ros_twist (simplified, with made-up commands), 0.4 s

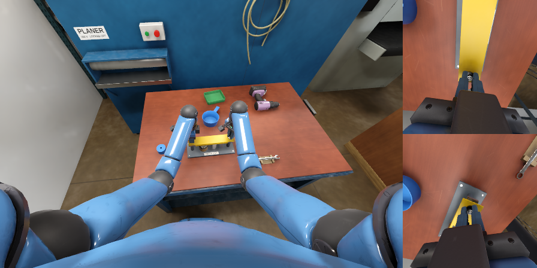R 590 -174 128, 0 0 -100, -74 -67 0, 12. L 564 54 127, 0 0 -100, -100 -4 0, 12. Base. Head 0 55. Camera 102 -1 845, 57 0 -82, 0 -100 0

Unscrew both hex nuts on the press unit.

right_twist: {linear: {x: -0.001, y: -0.002, z: 0.001}, angular: {x: 0.01, y: 0.02, z: 2.20}}
right_gripper: {position: 0.000}
left_twist: {linear: {x: -0.001, y: 0.003, z: 0.000}, angular: {x: -0.02, y: -0.01, z: 2.19}}
left_gripper: {position: 0.000}
cmd_vel: {linear: {x: 0.000, y: 0.000}, angular: {z: 0.000}}
head: {pan: 0.00, tilt: 0.00}
